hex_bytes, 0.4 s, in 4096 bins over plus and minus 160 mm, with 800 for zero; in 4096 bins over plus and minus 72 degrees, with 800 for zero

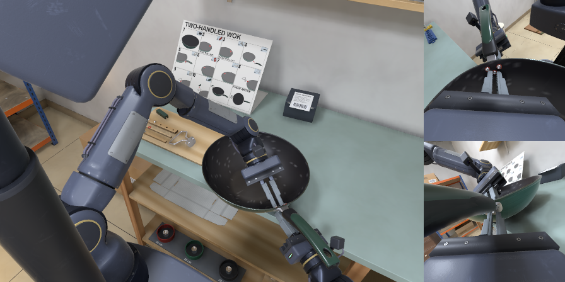R 191 691 463, -44 -7 90, 85 29 44, 7. L 182 677 493, 40 54 -74, -91 35 -24, 8. Base. Camera 746, 0 67 74, 100 0 0

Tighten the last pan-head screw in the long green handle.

7F68027CE800800800F587EE80D7E97D9807757E19800800800
